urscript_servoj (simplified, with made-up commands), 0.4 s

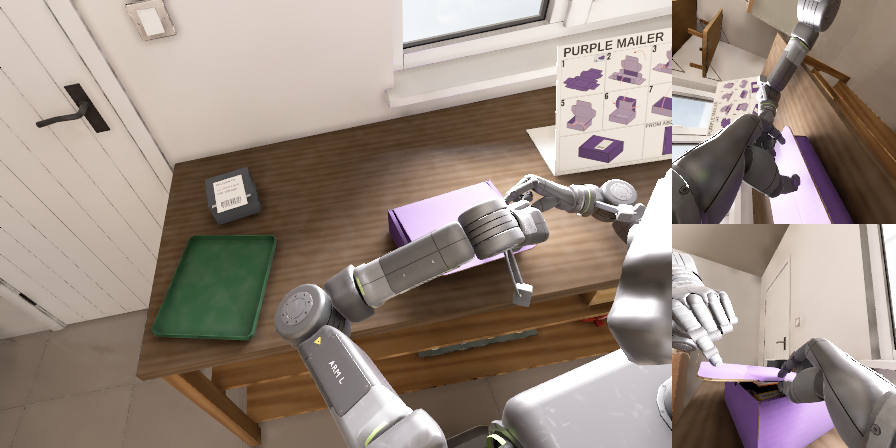R joints 21 33 -5 94 126 -59 -46, 489 -170 88, 5 92 -39, 61 28 74, 0, tips 10 44 123, 17 58 124, 7 45 63, -10 43 56, -22 42 51. L joints 79 14 -68 120 55 -76 -6, 399 -105 126, 47 -4 -88, 8 100 0, 33, tips 15 -13 124, 15 -80 125, 6 -43 75, -10 -40 66, -21 -39 60. Torso joints 196. Base. Camera 37 274 770, 65 -12 -75, -33 -93 -14
right: servoj([0.3643, 0.5828, -0.0789, 1.6371, 2.2010, -1.0309, -0.8020])
right: rq_move(255)
right: set_thumb([0.010, 0.044, 0.123])
right: set_index([0.017, 0.058, 0.124])
right: set_middle([0.007, 0.045, 0.063])
right: set_ring([-0.010, 0.043, 0.056])
right: set_little([-0.022, 0.042, 0.051])
left: servoj([1.3757, 0.2472, -1.1928, 2.0862, 0.9512, -1.3254, -0.1131])
left: rq_move(167)
left: set_thumb([0.015, -0.013, 0.124])
left: set_index([0.015, -0.080, 0.125])
left: set_middle([0.006, -0.043, 0.075])
left: set_ring([-0.010, -0.040, 0.066])
left: set_little([-0.021, -0.039, 0.060])
set_torso([0.196])
set_base([0.000, 0.000, 0.0000])

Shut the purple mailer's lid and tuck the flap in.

right: servoj([0.3651, 0.5877, -0.0882, 1.6335, 2.1888, -1.0326, -0.7979])
right: rq_move(254)
right: set_thumb([0.019, 0.078, 0.104])
right: set_index([0.023, 0.025, 0.106])
right: set_ring([-0.010, 0.042, 0.056])
right: set_little([-0.021, 0.042, 0.051])
left: servoj([1.3734, 0.2556, -1.1908, 2.0902, 0.9538, -1.3224, -0.1179])
left: rq_move(166)
left: set_ring([-0.010, -0.040, 0.067])
left: set_little([-0.021, -0.039, 0.059])
set_base([0.000, 0.000, -0.0002])
